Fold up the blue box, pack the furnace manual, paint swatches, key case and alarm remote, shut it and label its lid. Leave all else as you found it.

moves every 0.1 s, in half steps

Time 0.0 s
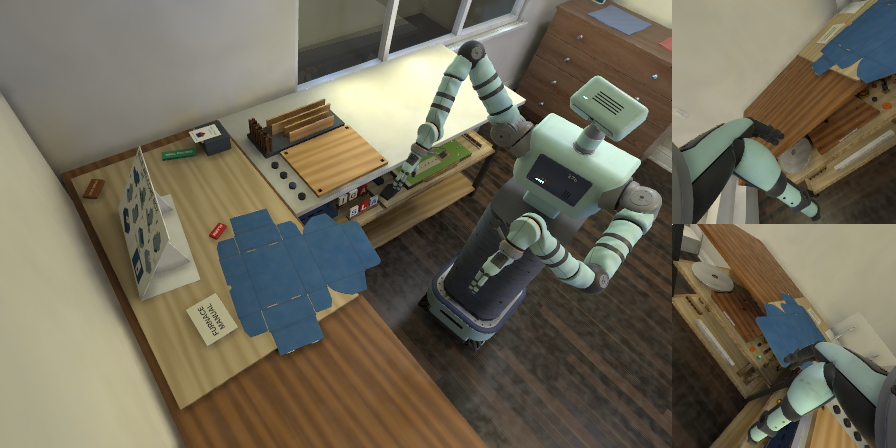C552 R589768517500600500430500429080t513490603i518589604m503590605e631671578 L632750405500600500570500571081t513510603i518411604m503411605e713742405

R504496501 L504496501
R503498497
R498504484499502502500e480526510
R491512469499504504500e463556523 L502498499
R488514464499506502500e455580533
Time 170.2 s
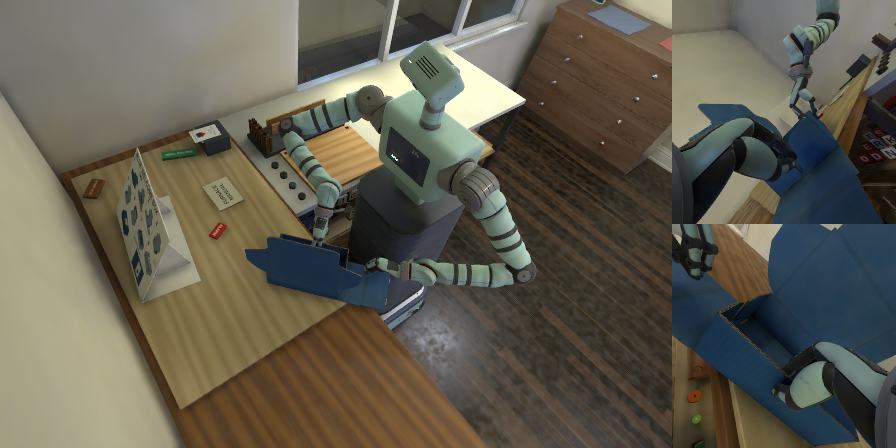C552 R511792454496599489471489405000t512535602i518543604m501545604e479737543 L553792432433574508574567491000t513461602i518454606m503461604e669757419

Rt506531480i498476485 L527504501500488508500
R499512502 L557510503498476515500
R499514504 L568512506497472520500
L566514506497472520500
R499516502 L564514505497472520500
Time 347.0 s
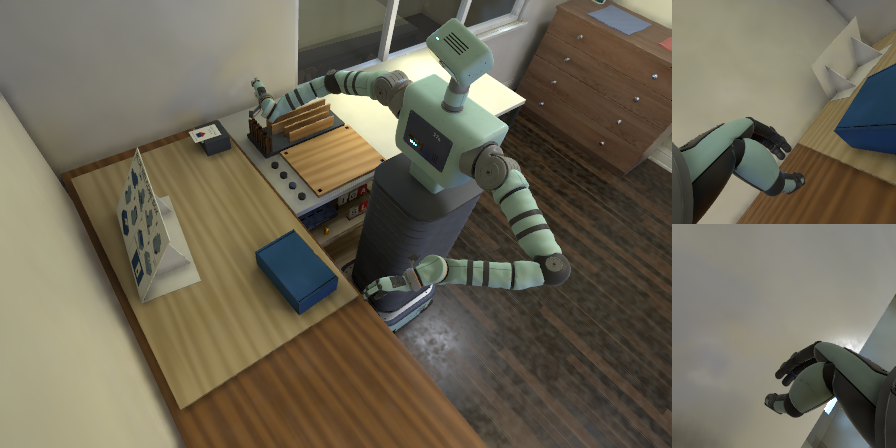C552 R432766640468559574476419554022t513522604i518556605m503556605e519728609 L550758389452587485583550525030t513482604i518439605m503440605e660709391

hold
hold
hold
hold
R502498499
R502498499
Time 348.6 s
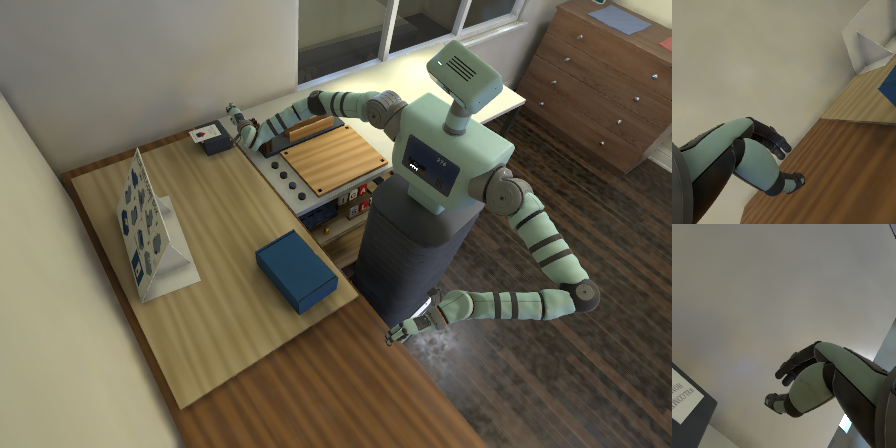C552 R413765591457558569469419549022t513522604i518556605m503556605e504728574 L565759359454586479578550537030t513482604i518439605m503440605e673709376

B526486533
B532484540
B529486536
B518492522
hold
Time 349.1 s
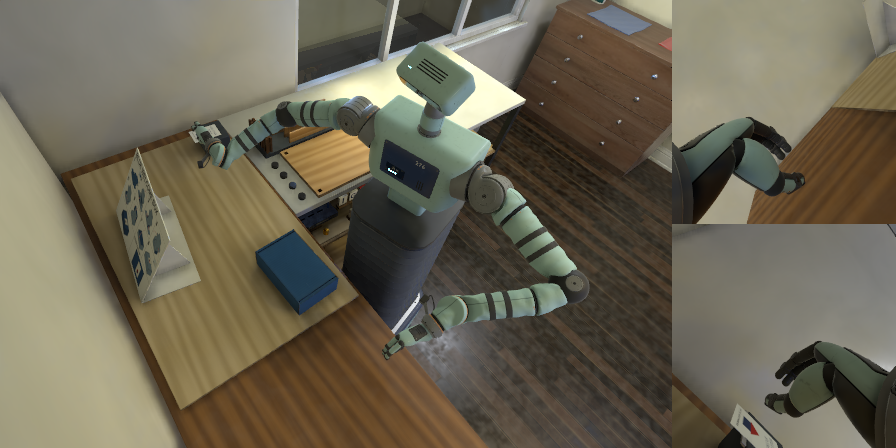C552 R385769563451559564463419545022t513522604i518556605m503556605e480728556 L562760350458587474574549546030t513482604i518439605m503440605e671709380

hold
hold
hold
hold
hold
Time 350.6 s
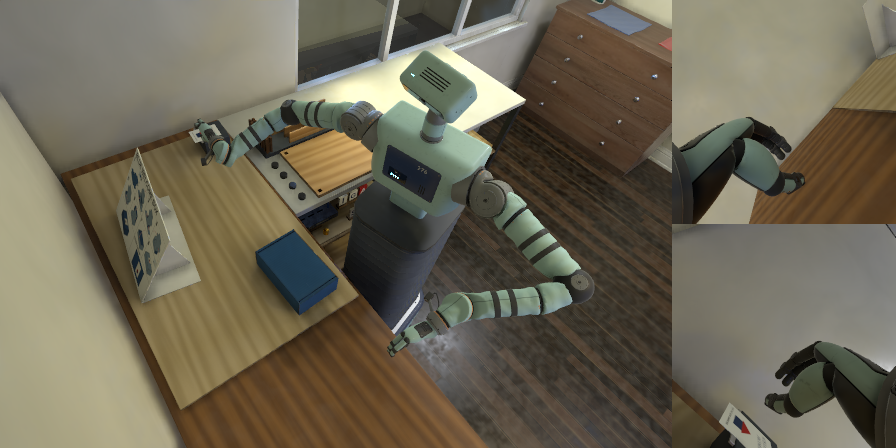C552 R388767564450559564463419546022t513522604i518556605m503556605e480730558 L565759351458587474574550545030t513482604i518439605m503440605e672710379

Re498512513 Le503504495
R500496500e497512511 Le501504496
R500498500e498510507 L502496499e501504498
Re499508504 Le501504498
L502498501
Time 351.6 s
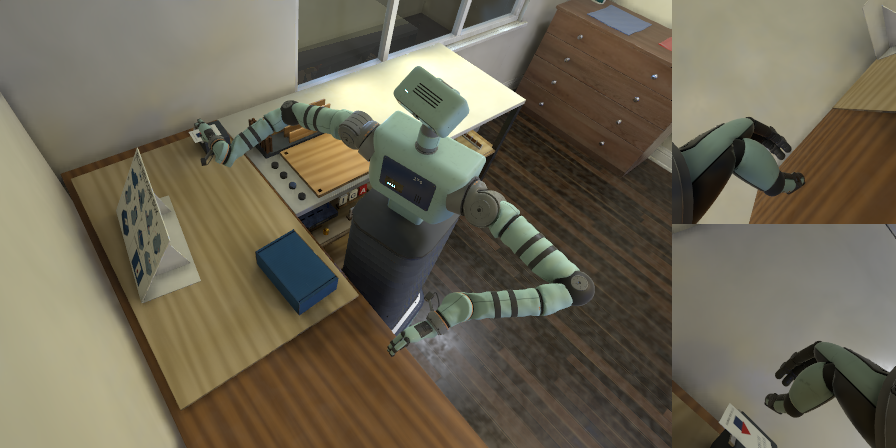C552 R388767564450559564464419546022t513522604i518556605m503556605e479733561 L565758351457587474574550545030t513482604i518439605m503440605e672711378

R501572502
R501584502
R501576502
R502544501
hold
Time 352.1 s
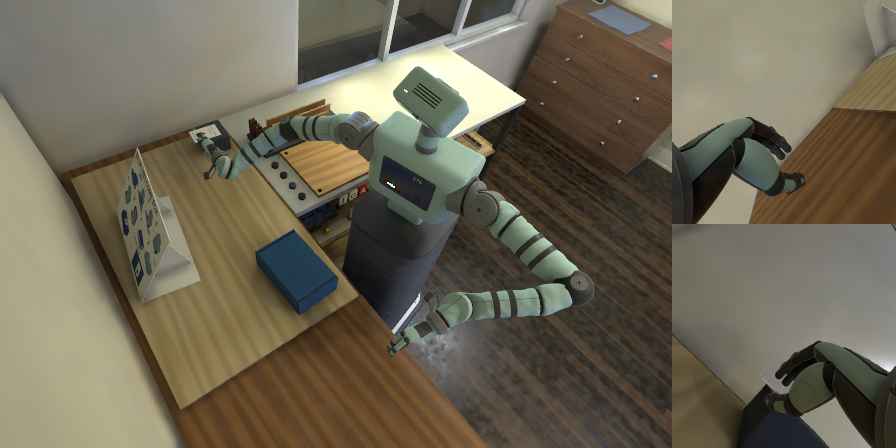C552 R388786565450559564464419546022t513522604i518556605m503556605e479745554 L565759351457587474574550545030t513482604i518439605m503440605e672711378

R502498501
R502496501
R499498504
R480502524
R462506542
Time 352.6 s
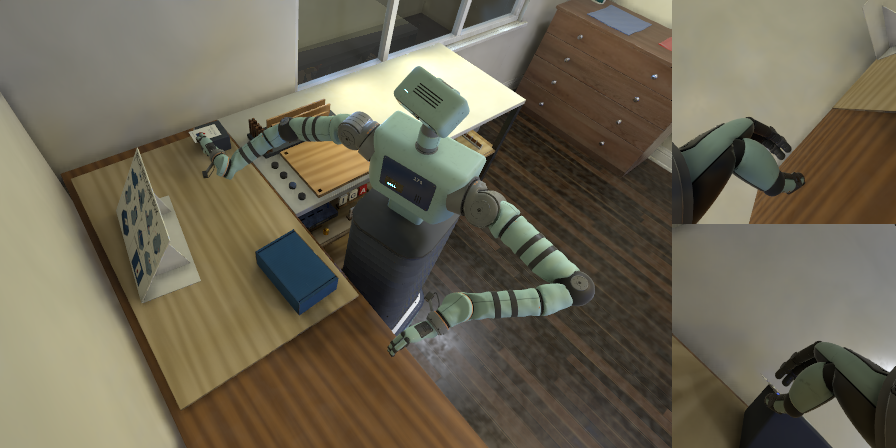C552 R385787569450558564464419546022t513522604i518556605m503556605e478745552 L565759351457587474574550545030t513482604i518439605m503440605e672711378

R466504541
R477500529
R490498515
hold
hold
Rt500503500i500497500m500498500
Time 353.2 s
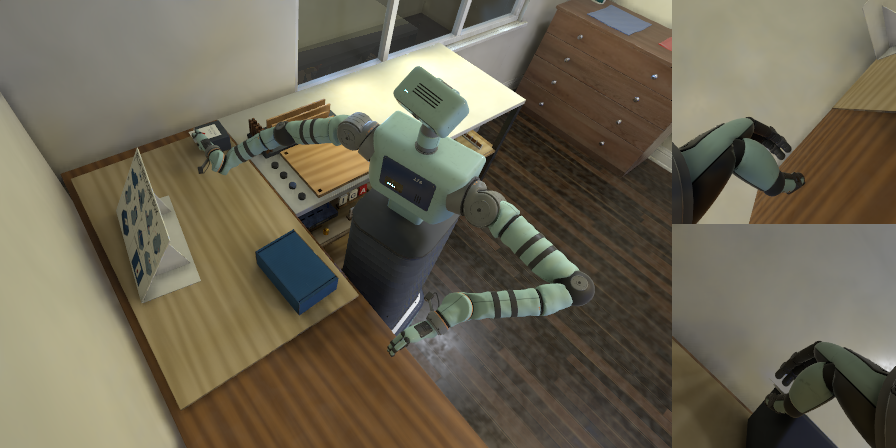C552 R380787574450559564463419546022t513522604i518556605m503556605e475745546 L565759351457587474574550545030t513482604i518439605m503440605e672711378

R502496501t500505500i500495500m500496500
Rt500505500i500495500m500496500
Rt500505500i500494500m500496500
Rt500504500i500494500m500496500
Rt500504500i500494500m500496500
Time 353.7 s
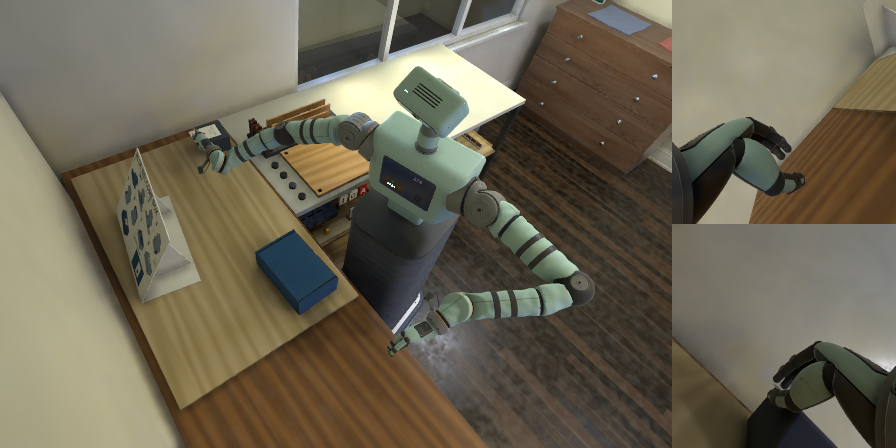C552 R380787574450559564463419546009t513528605i518549606m503551605e475745546 L565759351457587474574550545030t513482604i518439605m503440605e672711378

Rt500504500i500494500m500495500
Rt500505500i500498500m500495500
Rt500505500i500499499m500495500
R502498501t500506500m501500500
Rt500504498i500494498m501498498
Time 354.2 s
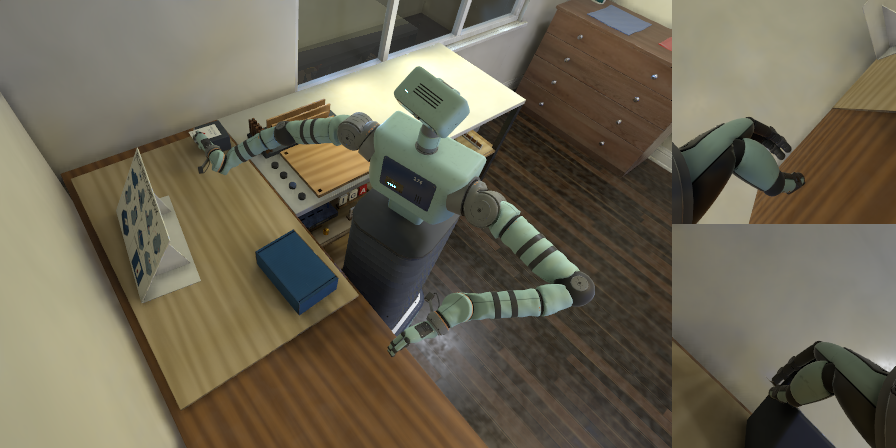C552 R380787574450558564464419546002t513532605i518547606m503547606e475745546 L565759351457587474574550545030t513482604i518439605m503440605e672711378

Rt501508496i499490497m501496497
Rt501511495i499487496m500493497
Rt501511496
Rt501511496
hold
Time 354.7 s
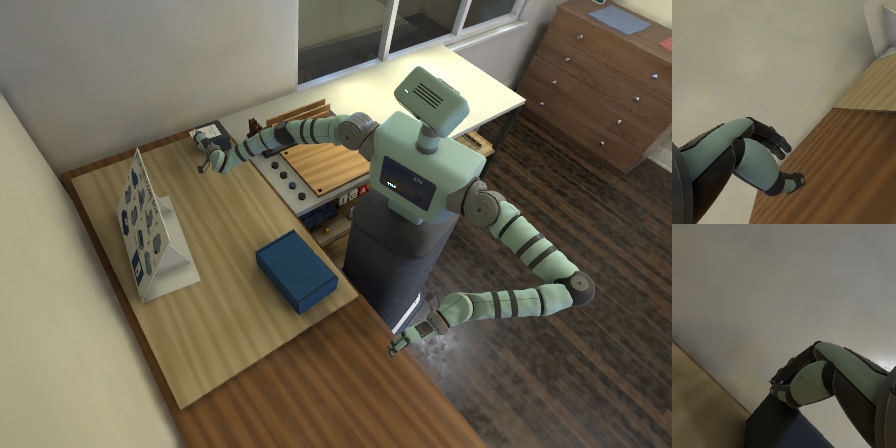C552 R380787574450558564464419546000t513535604i518545606m503546605e475745546 L565759351457587474574550545030t513482604i518439605m503440605e672711378

hold
R493488490
R483474478
R472456460
R467440451
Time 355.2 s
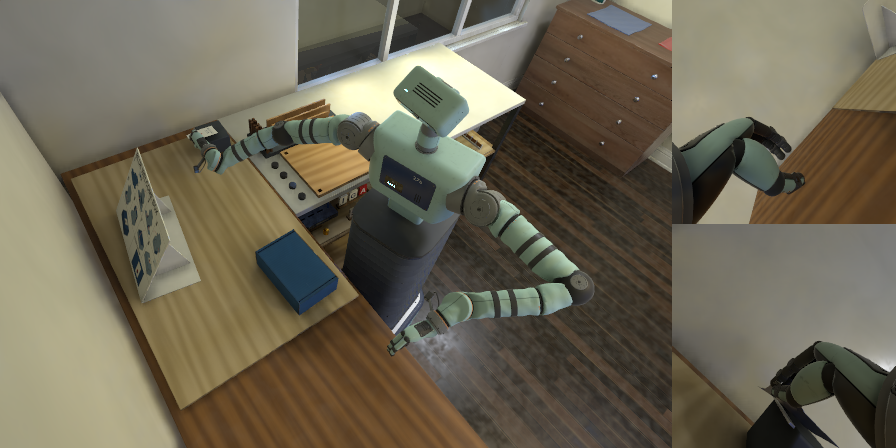C552 R376782569450559564463419546000t512535604i518542605m503545605e473744544 L565759352457587474574550545030t513482604i518439605m503440605e672711378

R471428456e478468488
R476420467
R483416478
R489418484t504511496
R495448491
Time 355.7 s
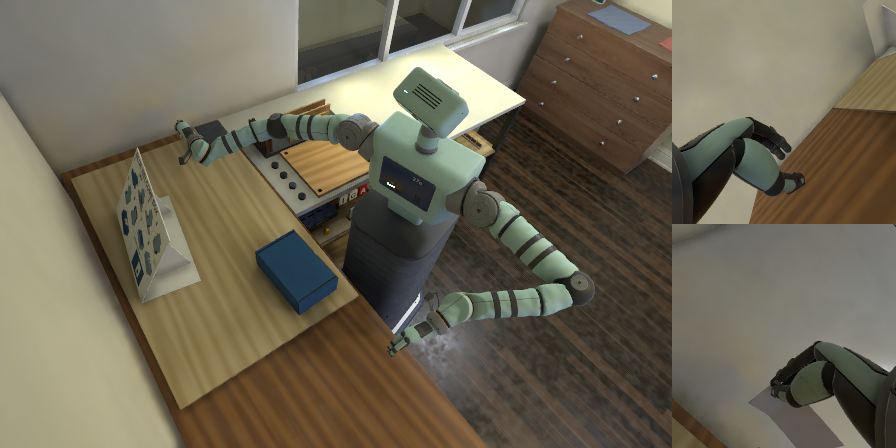C552 R370761560450559564463419546000t512535604i518542605m503545605e469734544 L565759351457587474574550545030t513482604i518439605m503440605e672711378

hold
R502494499
hold
R504496499 L498498507500502500500t500497500i500502500m500503500
R513494480497486497500 L476504532501510502500t500495500i500504500m500505500
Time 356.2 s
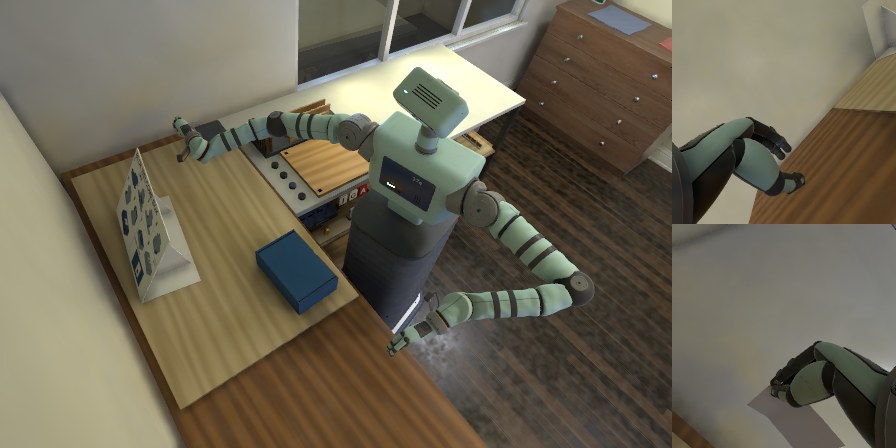C552 R369759559450559564463419546000t512535604i518542605m503545605e469733544 L565759352457587474574550545029t513481604i518439605m503440605e672711378

R521490459493472491500 L454512559499518502500m500505500
R526490451493466490500e521454559 L446516572499522502500t500496500i500504500m500505500
R527490449495464489500 L442516573501524504500t500496500i500504500m500505500
R526490447495464489500 L440516573501524504500i500504500m500505500
R525490447493466490500 L441514571499524504500t500497500i500504500m500505500e445542482
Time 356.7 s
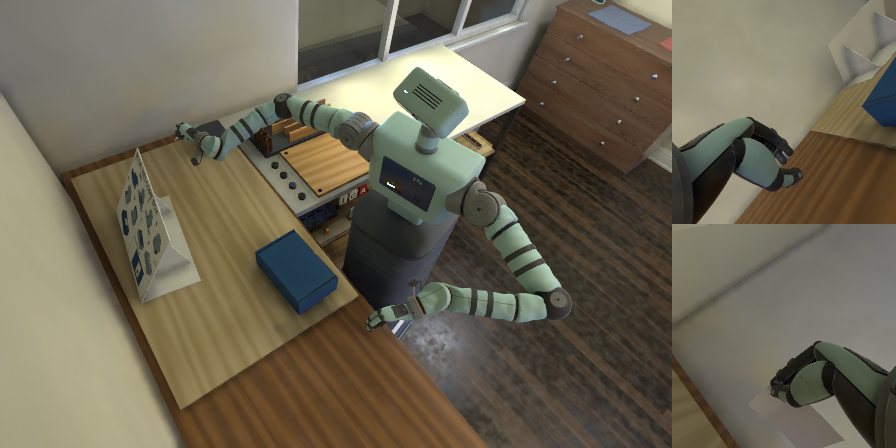C552 R375758546439566543444425535000t512535604i518542605m503545605e474722558 L549763371451585483580552529016t513475604i518446605m503448605e661725373

R525490447493466490500 L443514570499524504500t500496500i500504500m500505500
R525490447493464490500t505511496 L442516573501524502500t500496500i500504500m500506500
R527490449493464490500 L442516573501522502500t500496500i500504500m500506500
R529490448495464489500e504428499 L444514572501522504500t500496500i500504500m500506499
R528490446495464491500e501424487 L444514572501524504500t500496500i500505500
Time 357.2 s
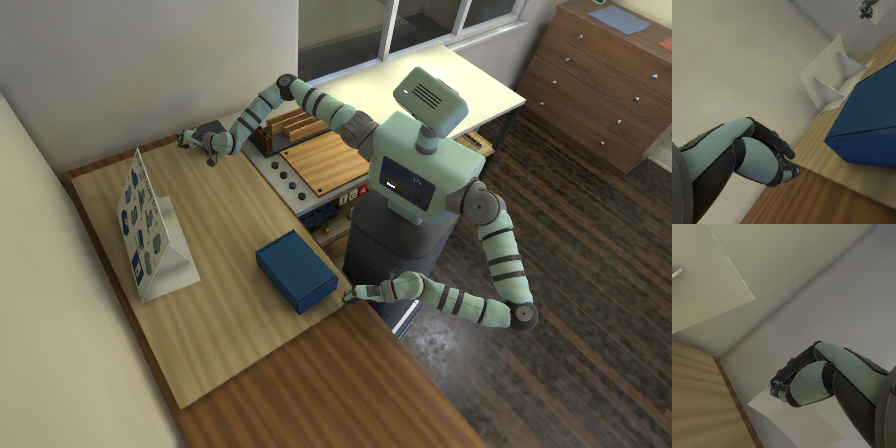C552 R381756530435574518428433518000t512535604i518542605m503545605e476705562 L532768391446584494583554511003t513470604i518451605m503456605e644736370

R530492444497464490500e503440489 L441514571499524502500t500496500i500505500m500502500
R534496443497464490500e512468505 L441516571499522502500t500496500i500505500
R536496442499462490500e516494518 L442516573501522504500
R538494443500462492500e517508524 L444514572501524504500t500495498i500504498m500502499
R539494445500464494500e514508519 L448512565499522502500t501488496i499508497m500504498
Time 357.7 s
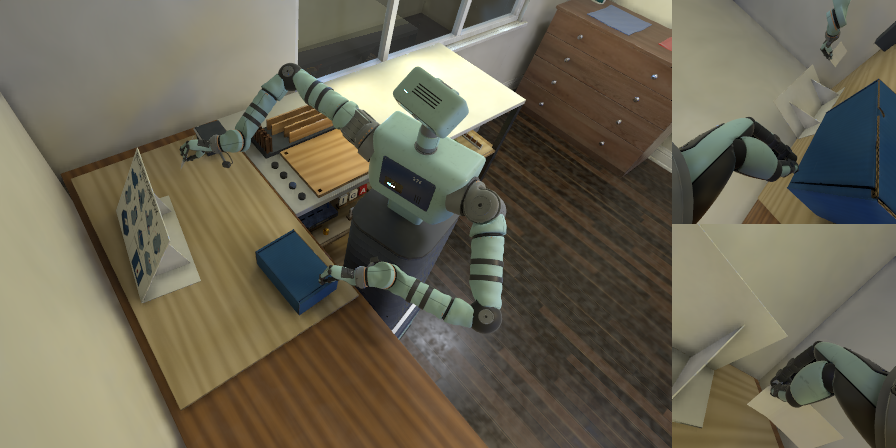C552 R390756513439579496421439492000t512535604i518542605m503545605e479697564 L514773411444582506582557492000t513466605i518457605m503459605e623744371

R538494443500464494500e510506514 L470506540501514502500t501488496i499508497
R537494442500462494500e507502509 Lt500497499i500502499m500500499
R539494441500462494500e503500503 L502496499i500503499
R540494443500462494500e500502500 Li500502499
R540494443501462496500 Lm500501500
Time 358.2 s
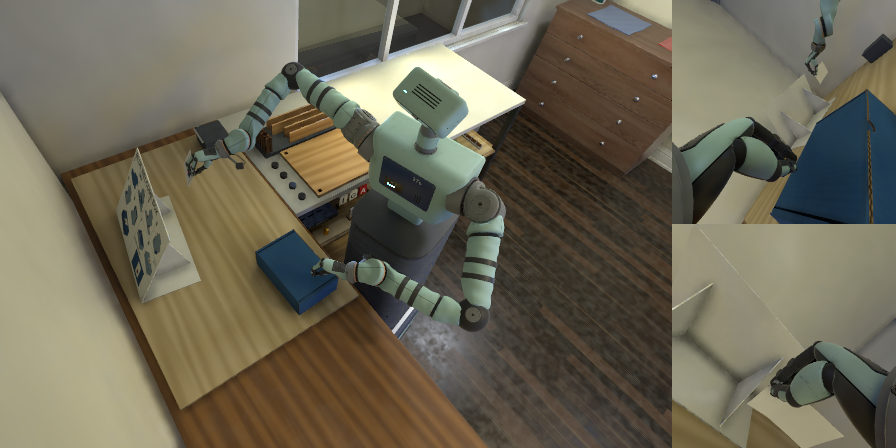C552 R400756497449583477425444464000t512535604i518542605m503545605e481698566 L510775417443582510581557487000t512464604i518457605m503459604e617745372

R540494445501462496500
R545494446499462496500 Li500503499
R549494446498462499500
R554496449496462499500t506511496
R557496451494462502500
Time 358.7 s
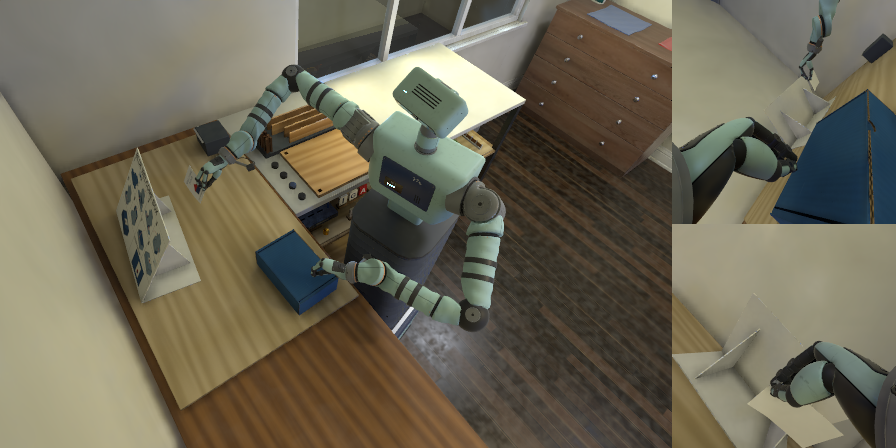C552 R413756481462584461441445440000t513535604i518542605m503545605e481702568 L510775417443582510581557487000t512464604i518457605m503459605e617745372

R559494452494464502500 Li499503499
R561494451494464502500
R561496451493462504500
R561496451492462502500
R561496451494462502500
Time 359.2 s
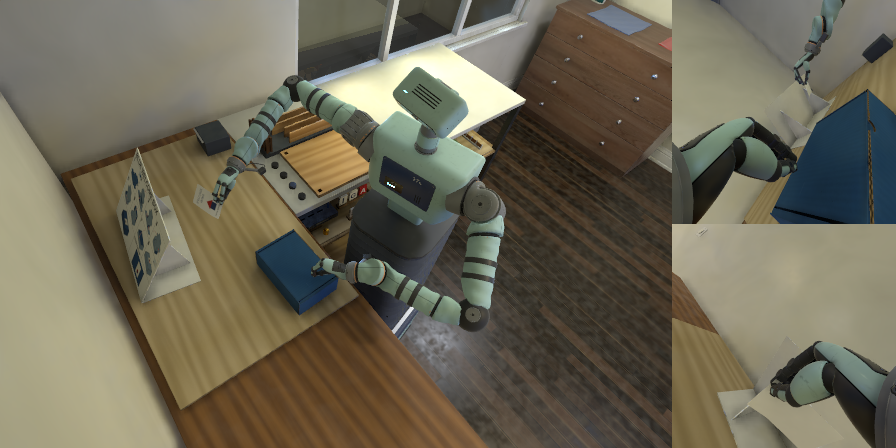C552 R430756467476580446465441427000t513535604i518543605m503544605e482713569 L510775417443582510581557487000t512465604i518457605m503459605e617745372

R561498451495462504500e495556489
R562498453492462502500e494558485
R563498457492462500500e493552481
R566498462491462498500e495550481
R568500468491462496500e496550480
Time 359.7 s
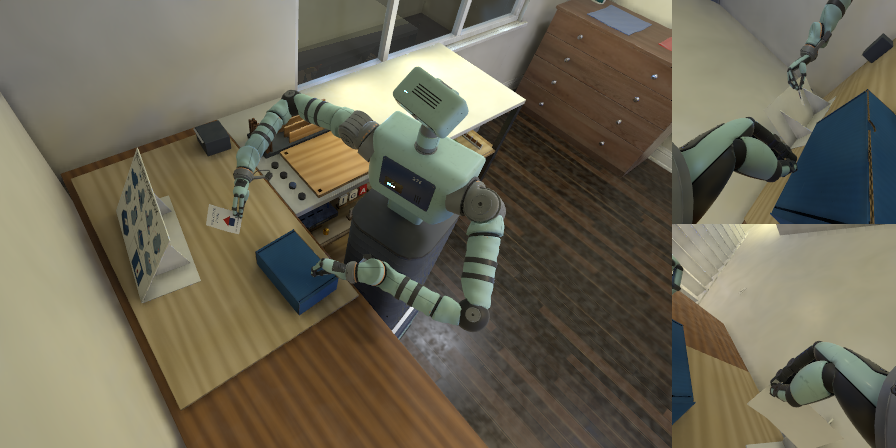C552 R447756455496577436493436424000t513535604i518543605m503544605e480726565 L510775417443582510581557487000t512465604i518457605m503459605e617745372

R570502474490464494500e496546480
R571504480492464494500e498544480
R572504484491464492500e500544479
R573504486489464491500e498536478
R573506486489464491500e495534474
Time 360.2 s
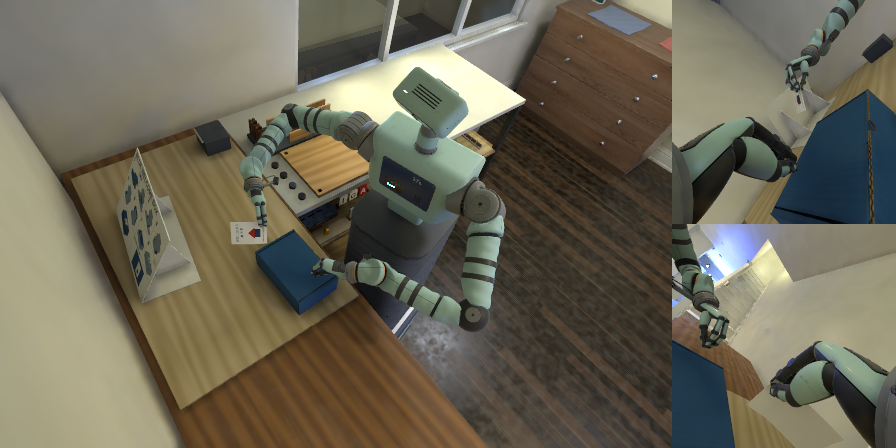C552 R465758450520571433512430429000t513535604i518543605m503544605e480737560 L510775417443582510581557487000t512465604i518457605m503459605e617745372

R570504484491464492500e494534471
R572506484491464492500
R573506486489464491500
R573506486489464491500
R570510484491466492500
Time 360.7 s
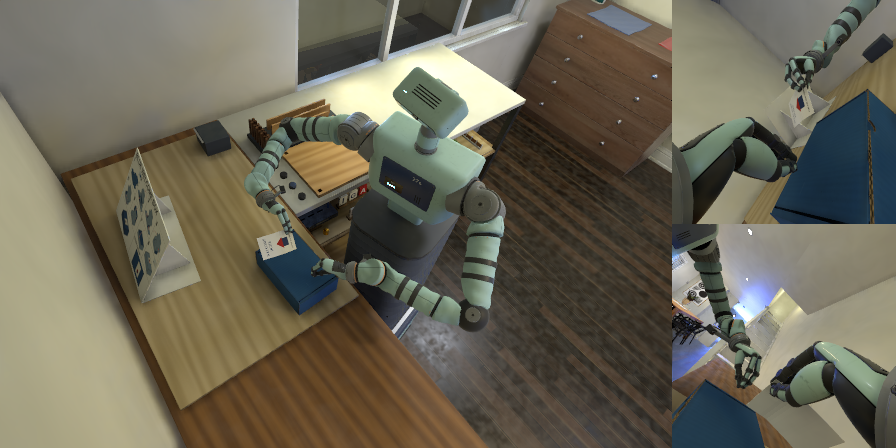C552 R485760446548562438527422443000t513535604i518543605m503544605e479747552 L510775417443582510581557487000t512465604i518457605m503459605e617745372

R561532487494470493500
R547548491495476495500
R527532494497486497500
R510508499
R502498501501500502500
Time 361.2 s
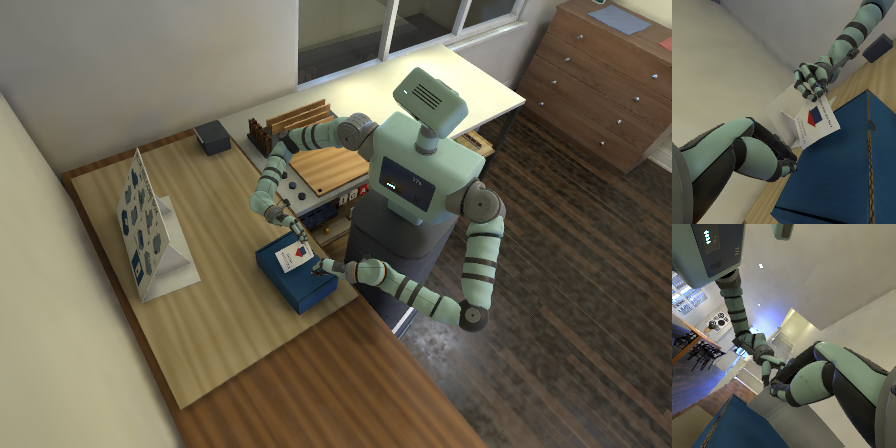C552 R497768443563556447534418454000t513535604i518543605m503544605e479753545 L510775416443582510581557487000t512465604i518457605m503459605e617745372

hold
hold
hold
L504498499
L503498497
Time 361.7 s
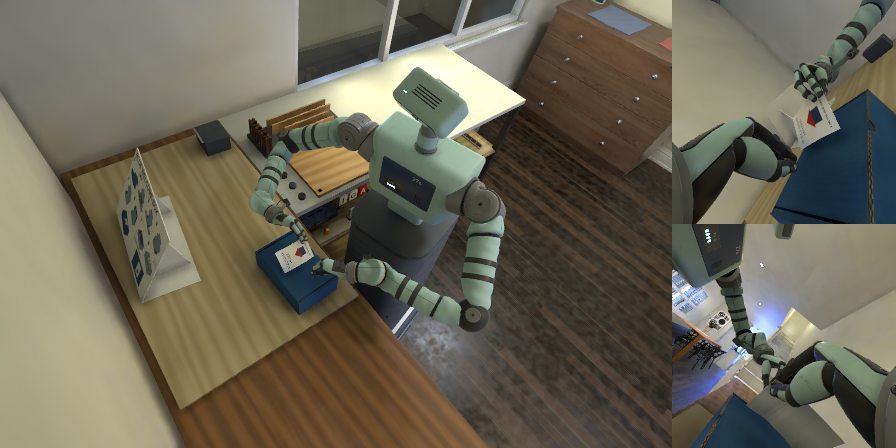C552 R497768443563557446534418454000t513535604i518543605m503544605e479753545 L510775416443582510581557487000t512465604i518457605m503459605e617745372

hold
hold
hold
R504512501493492506500
R506524500489484512500
R504518499493488510500
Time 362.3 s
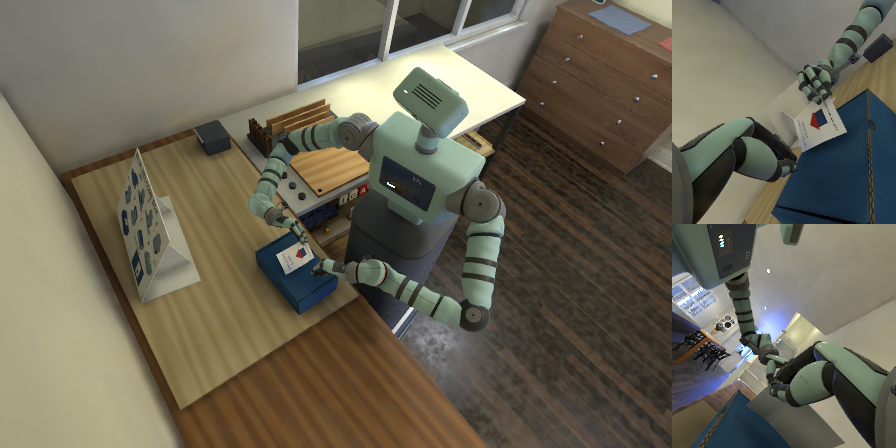C552 R498771443563557448540418460000t513535604i518543605m503544605e479754542 L510775416443582510581557487000t512465604i518457605m503459605e617745372

R502510499 Li500502499
R502506501
R503506503
R500512506
R494518510
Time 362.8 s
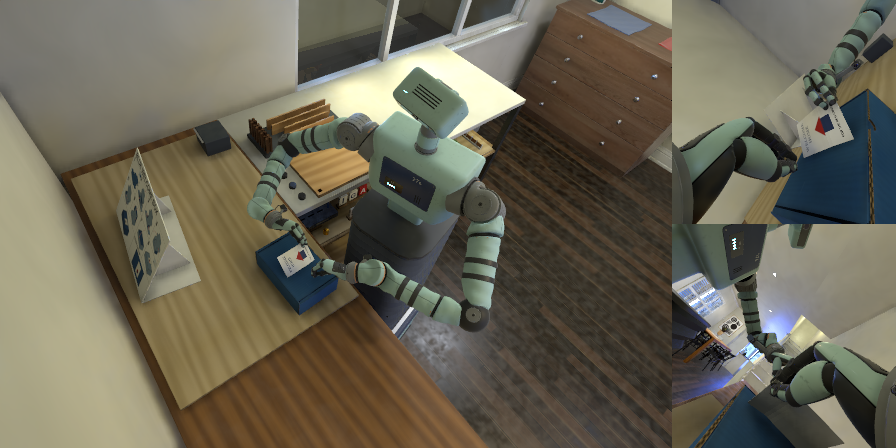C552 R497775444563558448543418461000t513535604i518543605m503544605e479755541 L510775416443582510581557487000t512465604i518456605m503459605e617745372

R493520510 Li500503499
R494520510
R496518507
R499512504
R501510502
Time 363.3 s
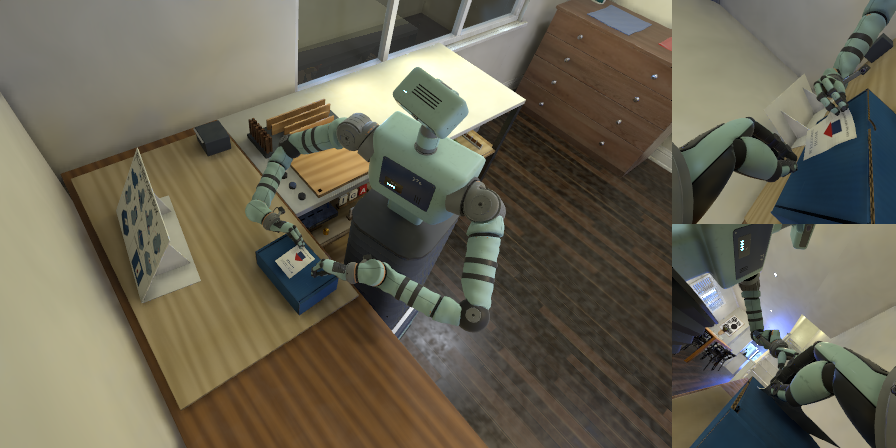C552 R495781446563558448543418461000t513535604i518543605m503544605e480756541 L510775416443582510581557487000t512465604i518457605m503459605e617745372

R501510502
hold
hold
hold
hold
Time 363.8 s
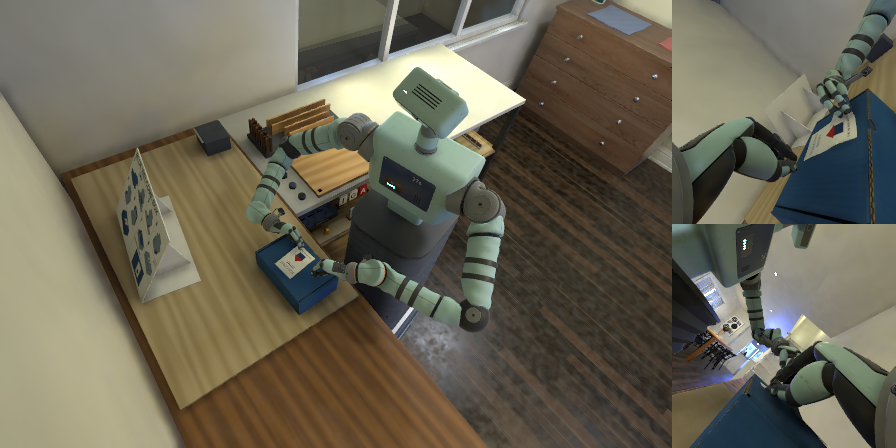C552 R495782446563558448543418461000t513535604i518543605m503544605e480757541 L510775416443582510581557487000t512465604i518457605m503459605e617745372

hold
hold
R504496501
hold
hold
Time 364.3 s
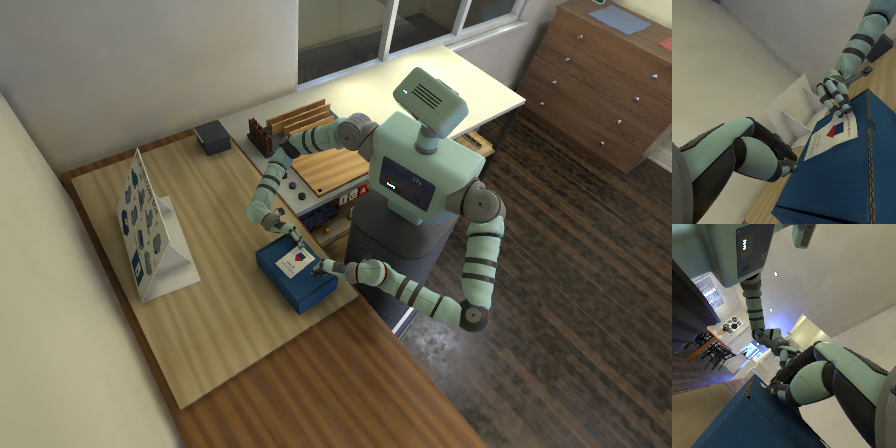C552 R495782446563558448543419461000t513535604i518543605m503544605e480757541 L510775416443582510581557487000t512465604i518457605m503459605e617745372

hold
L488500518
L474506534
L470508542
L470506542
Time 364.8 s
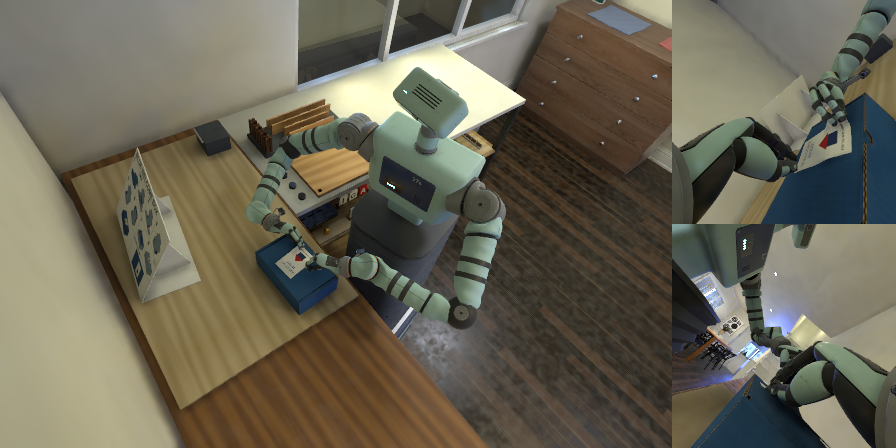C552 R495782446563558448543419461000t513535604i518543605m503544605e480757541 L505776422443582510581557487000t512465604i518457605m503459605e611748376

L470506540e457516523
L472508539e459514524
L478516533
L482524526
L492520515
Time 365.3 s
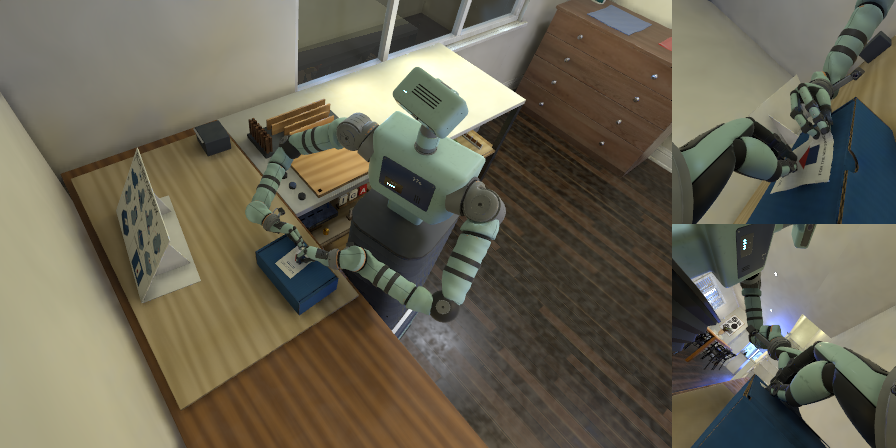C552 R495782446563558448543419461000t513535604i518543605m503544605e480757541 L497782432444582510581557487000t512465604i518457605m503459605e602754383

L499512504
L504510499
Rt504509497i499494498m500498499 L504510499
R502496499t501503499i500498499m500499500 L502506501
R502494499t500499500i500500499m500501500 L502502501t501496499i499506498
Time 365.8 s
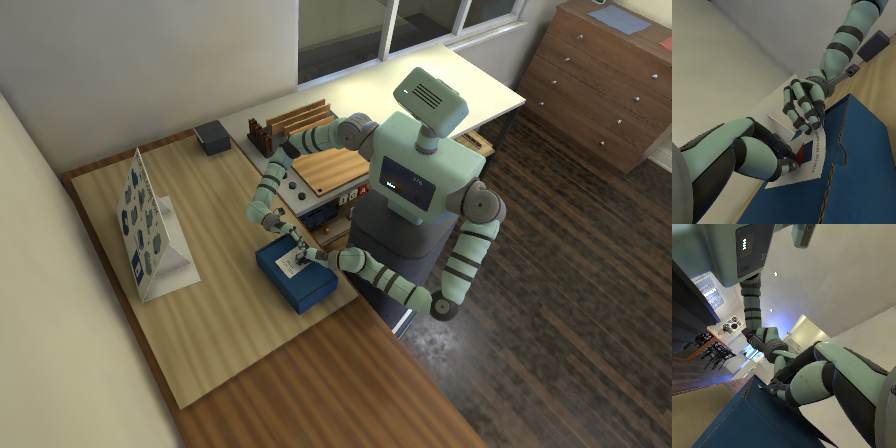C552 R495782446563558448543419461000t514535604i518543606m503544605e480757541 L497784432443582510581558487000t512463603i518456606m503459605e602756384

R504494499t500498500i500501500m500502500 Lt502489496i499510496m501504498
R504494499t500498500i500502500m500503500 Lt502484493i498514494m501506497
R504494499t500497500i500503500m500503500 Lt502486493i498513494
R504494499t500494500i500507500m500506500 Lt501494497i498507497m500503499
R504494499t499492500i500507500 Lt501499499i499504498
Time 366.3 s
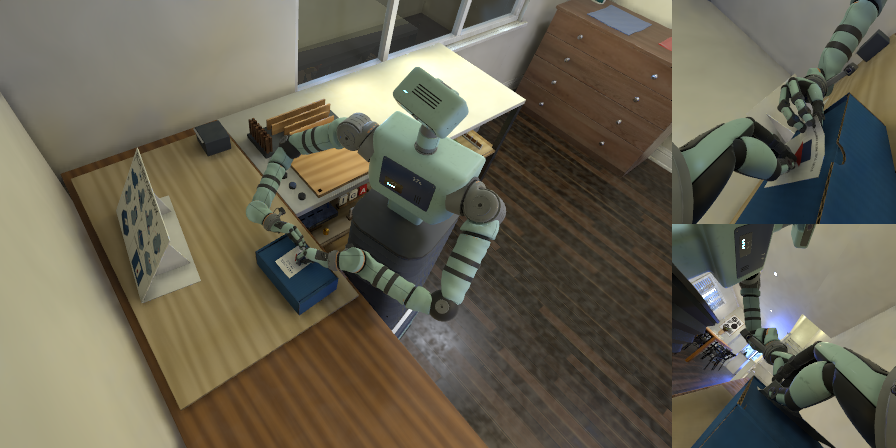C552 R496781446563558448543419461004t513531604i518547605m503548604e480756541 L497784432443582510581557487000t512461603i517456605m503460605e602756384

R504492499t499492500m500504501
R504494499t499494500 L502500499
Rt499496500
Ri499501500m500501500
hold
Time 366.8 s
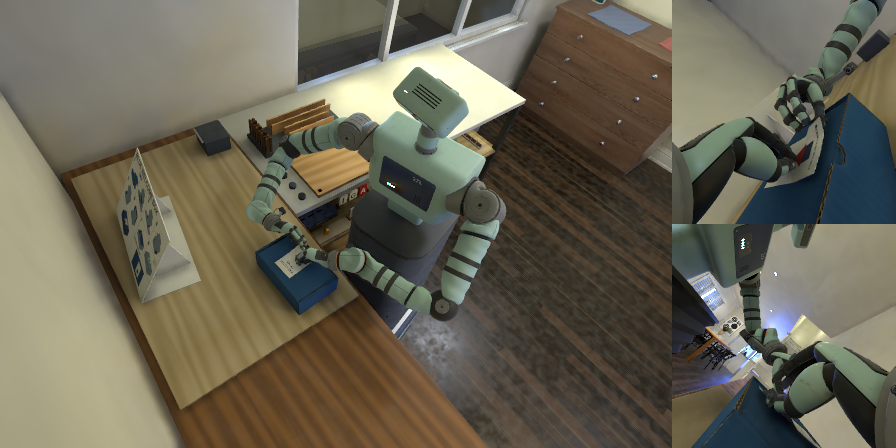C552 R496781446563558448543419461017t512522604i518552605m503552605e480756541 L497784432443582510581558487000t512462603i518456605m503460605e602756384

Rt500500501
R499496502t500501501
R495496505
R494498508t501502500
R492498509t502502500
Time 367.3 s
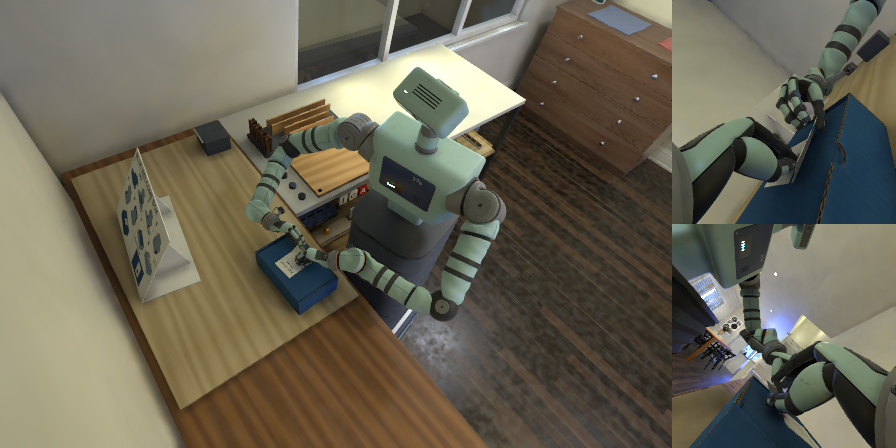C552 R495781447563558448543418461016t511524605i517553605m503553605e480756541 L497784432443582510581558487000t512462603i518456605m503460605e602756384

R493496510t502502500
R491494511
R492496509t500502500
R493498506
R493498506
